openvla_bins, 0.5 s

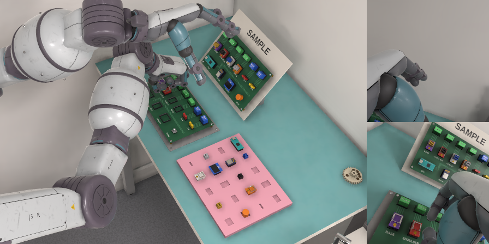R -44 -105 1538, -4 59 80, 93 -28 25, 4, tips 24 40 133, 27 75 135, 9 54 93. L 70 -149 1061, 70 63 34, -51 78 -37, 119, tips 21 14 152, 30 -130 154, 6 -130 154. Base. Camera 1988, 0 -64 -77

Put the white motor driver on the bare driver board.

150 182 78 127 130 126 9 128 128 128 128 128 128 128 128 128 128 128 128 128 128 128 255 128 128 128 128 128 128 128 128 128 128 128 128
